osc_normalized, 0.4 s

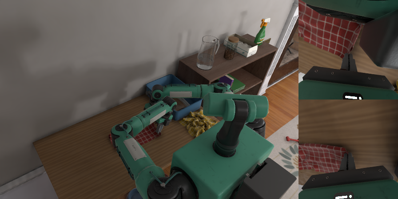R 644 -161 32, 0 24 -97, 0 -97 -24, 2. L 536 -144 31, 3 24 -97, -1 -97 -24, 2. Base. Camera -177 554 1158, 57 -49 -66, -62 -78 4

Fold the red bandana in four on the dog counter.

[0.017, 0.148, 0.250, -0.028, -0.013, 0.000, 0.95, 0.022, 0.155, 0.250, -0.056, 0.045, 0.005, 0.94, 0.000, 0.000, 0.000]
